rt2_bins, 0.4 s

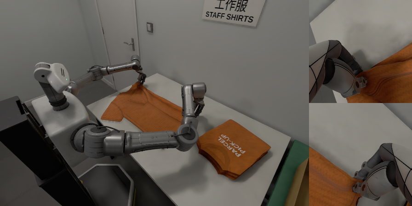R 733 -297 53, -41 0 -91, 91 1 -41, 0, tips 17 41 134, 26 53 135, 6 53 135, -11 51 132. L 732 287 52, -41 0 -91, -91 0 41, 0, tips 18 -48 131, 20 -65 136, 6 -62 136, -12 -56 132. Base. Camera 3 -677 792, 53 57 -63, 72 -70 -2

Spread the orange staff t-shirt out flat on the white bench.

0 146 128 117 129 132 128 255 128 128 128 128 128 128 128 128 128 128 128 128 145 128 118 128 131 128 255 128 128 128 128 128 128 128 128 128 128 128 128 128 128 128
